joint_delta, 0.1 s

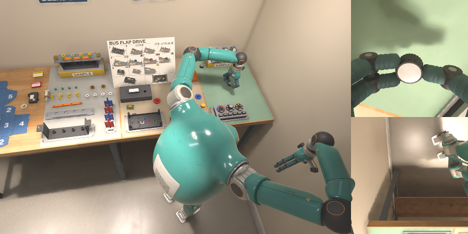R joints 3 132 20 126 -49 75 62, 290 -300 245, 0 0 -100, -93 36 0, 126, tips 0 -75 146, 12 74 147, -12 74 147. L joints 78 64 -68 84 -91 86 -56, 522 312 68, 0 2 -100, -3 -100 -2, 21, tips 0 21 129, 12 -17 131, -12 -17 131. Torso joints 484. Base. Camera -451 -279 1217, 37 41 -83, 82 -57 8

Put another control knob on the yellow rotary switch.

R501500500500500500500500i500500500m500500500 L512479500565493510588485t500494498i500506497m500506498 B500500500
